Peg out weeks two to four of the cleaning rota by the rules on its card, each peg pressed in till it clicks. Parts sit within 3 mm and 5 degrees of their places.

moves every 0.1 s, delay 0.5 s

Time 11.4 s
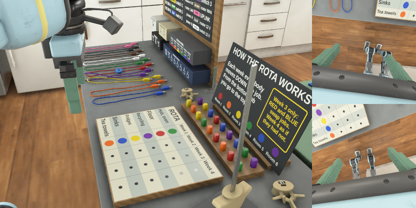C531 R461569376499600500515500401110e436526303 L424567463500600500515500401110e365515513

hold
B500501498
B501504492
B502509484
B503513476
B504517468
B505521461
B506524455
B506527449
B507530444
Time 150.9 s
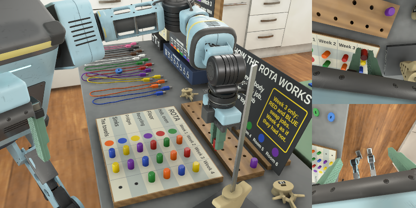C531 R448569319500600501430500429110e376526295 L536620397500600499527499404017e518550472

L451504482e501497470
L461506486e500500472
L470506489
L480507493
L490506496
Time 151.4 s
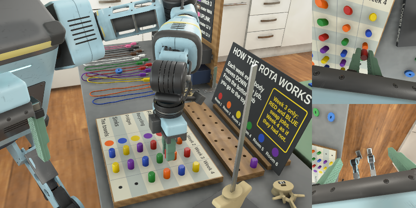C531 R448569319500600501430500429110e376526295 L503619387500600500527500404017e519545462

L497505499
hold
hold
hold
L500510499
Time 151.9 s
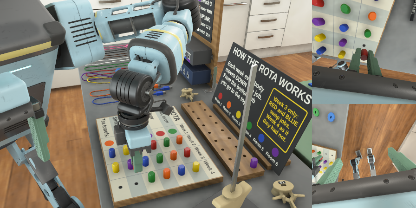C531 R448569319500600501430500429110e376526295 L486622381500600500527500404017e518545448

L499519499
L499520499
L500515499
L501513500
L500513500
L499514500
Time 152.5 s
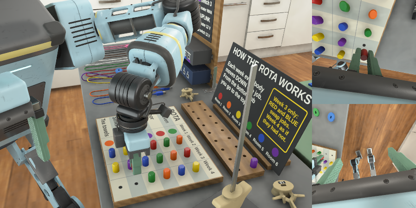C531 R448569319500600501430500429110e376526295 L486625381500600500527500404017e519546447

Re500500500 L500514500e501510499
L500512500
hold
L500505500
L500500500
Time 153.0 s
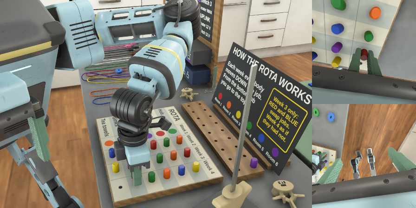C531 R448569319500600501430500429110e376526295 L486633381500600500527500404017e519550444

L499499500
hold
hold
hold
L499498499500500500514
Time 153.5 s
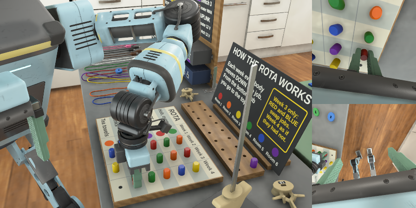C531 R448569319500600501430500429110e376526295 L486635381500600500527500404017e519551444

hold
L500499500
hold
hold
L500495500
L501488500
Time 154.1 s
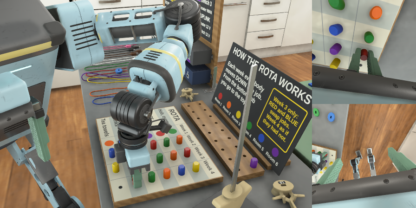C531 R448569319500600501430500429110e376526295 L486635380500600500527500404023e519551444

L506481501
L513478503
L527482506
L540487508e501499526
L551493511e501504528
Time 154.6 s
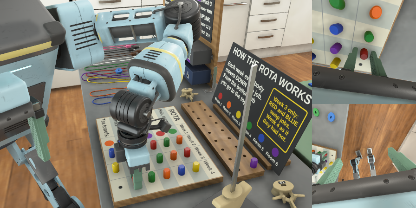C531 R448569319500600501430500429110e376526295 L486634380500600500527500404031e519550445

L556497512e501508525
L559500513
L560501513
L559502513
L558500512
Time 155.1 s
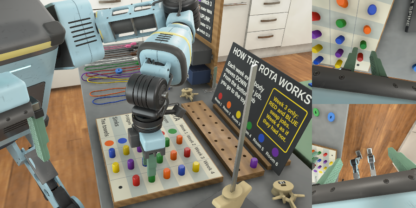C531 R448569319500600501430500429110e376526295 L497624382500600500527500404031e519546453

L559501512
L558501512e502510494
L551502511e502510492
L543504509
L533503506
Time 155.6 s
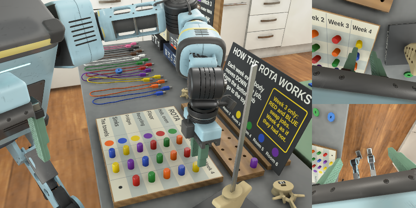C531 R448569319500600501430500429110e376525295 L529623388499600500527500404031e519549463

L524506505
L515505502
L507504501
L502502500
hold
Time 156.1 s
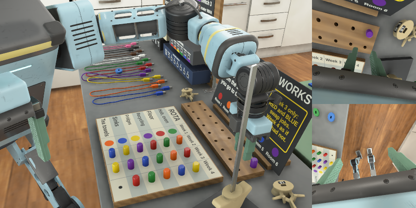C531 R449569319500600501430500429110e376526295 L558624394499600499527500404031e520553459

hold
L500506500
L501512500
L501516500
L500517500
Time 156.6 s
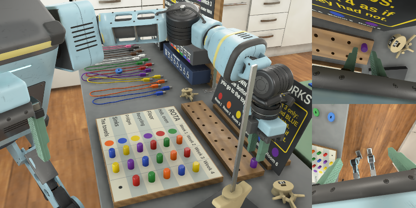C531 R448569319500600501430500429110e376526295 L565627395500600499527499404031e520555456

L500514500
L500509500
L500504500
hold
hold
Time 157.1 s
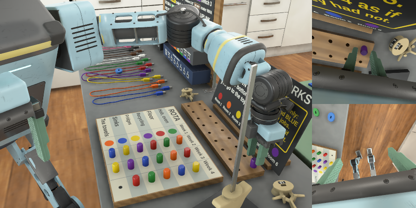C531 R448569319500600501430500429110e376526295 L566631395500600500527500404031e520557455

hold
L500500500500501500470
hold
hold
hold
hold
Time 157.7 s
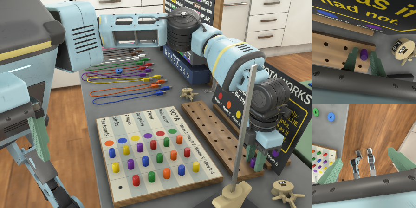C531 R448569319500600501430500429110e376526295 L566635395500600499527499404031e520559454

hold
L500497500
L500491500
L498484500
L495477499
L486473497
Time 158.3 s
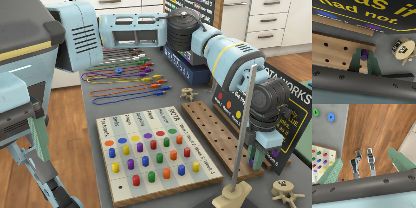C531 R448569319500600501430500429110e376526295 L566635395500600499526499404017e520559454

L473472494
L459478491
L449488489e498491513
L443495487e498495511
L441498486e499497505
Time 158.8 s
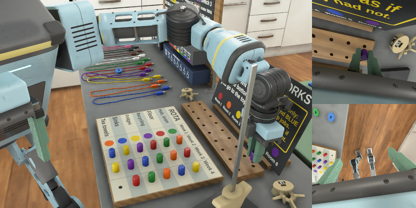C531 R448569319500600501430500429110e376526295 L564627395500600499526499404017e520555456

L441499487
L440499487
L440500487
L440500486
L441500486e500495478
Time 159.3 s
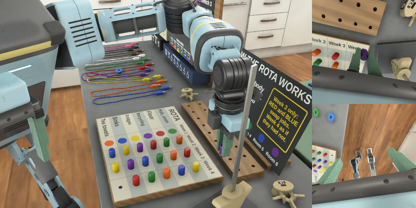C531 R448569319500600501430500429110e376526295 L539619390501600500526499403017e519549463

L441500487e500496476
L444502488
L452503489
L461506491
L471507494
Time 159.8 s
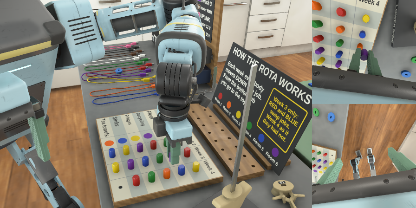C531 R448569319500600501430500429110e376526295 L506619384501600500526500404017e519545459

L482507496
L491506498
L496504499
hold
hold
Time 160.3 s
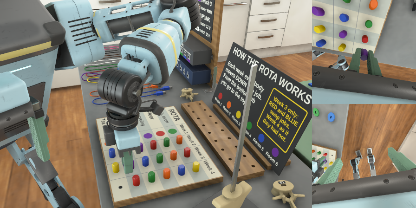C531 R448569319500600501430500429110e376526295 L480621379500600500526500403017e517542444

hold
L501503500
L501507499e502507500
L500512499
L500515500
L500515500
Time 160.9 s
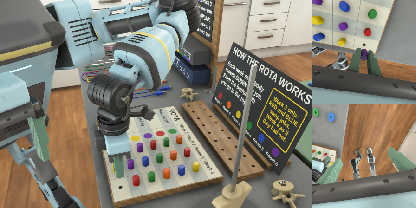C531 R448569319500600501430500429110e376526295 L476623378500600500526500404017e517543439

L500514500
L500514500
L500514500
L500513500
L500515500
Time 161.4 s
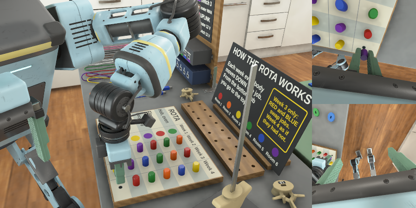C531 R448569319500600501430500429110e376526295 L476629378500600500526500404017e517546438

L500515500
hold
L500505500
L500500500
L500499500
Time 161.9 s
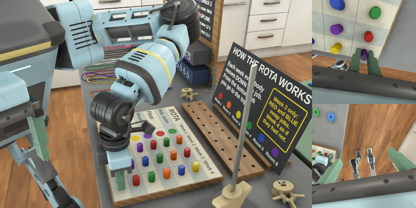C531 R448569320500600501430500429110e376526295 L476634378500600500526500404017e517549436

hold
hold
hold
L500499500500500500540
L500499500500500500540e502504503
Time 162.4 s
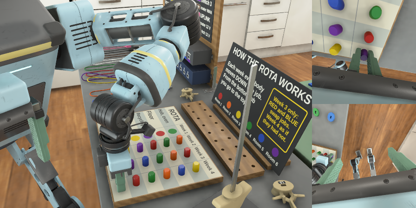C531 R448569319500600501430500429110e376526295 L476635378500600500526500404017e517549436

L500499500500500501540e501503503
Le501502502
hold
hold
L500499500
L500496500
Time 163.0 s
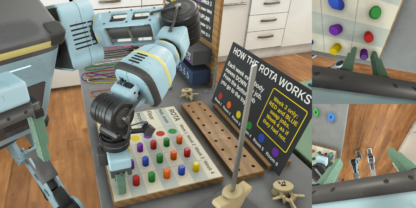C531 R448569319500600501430500429110e376526295 L476635378500600500526500404042e517550436

L500491500
L500484500
L500478500
L500471500
L500466500
L500465500e497483508
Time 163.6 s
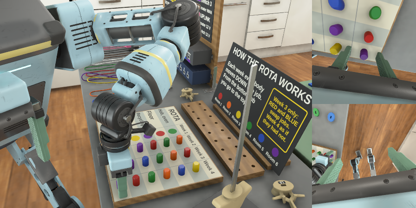C531 R448569319500600501430500429110e376526295 L476634378499600500526500404061e517550437

L500467500e498486509
L500474500e498490506
L500481500
L500488500
L500493500
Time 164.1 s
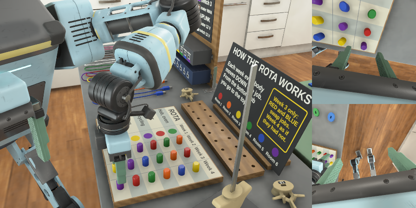C531 R448569319500600501430500429110e376526295 L476621378499600500526500404061e517542440

hold
hold
hold
hold
hold
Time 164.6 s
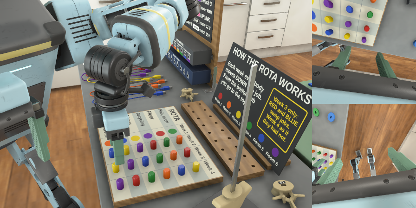C531 R448569319500600501430500429110e376526295 L476608378499600500526500403061e515536443

hold
hold
hold
hold
hold
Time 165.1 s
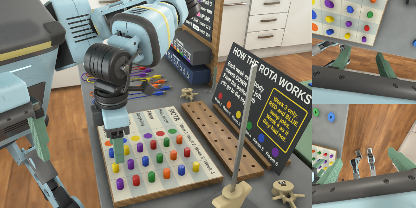C531 R448569319500600501430500429110e376526295 L476607378499600500526500404061e515536443

hold
hold
hold
hold
hold
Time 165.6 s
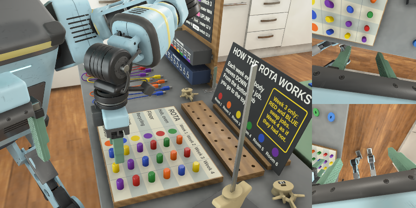C531 R448569319500600501430500429110e376526295 L476607378499600500526500404061e515536443

done
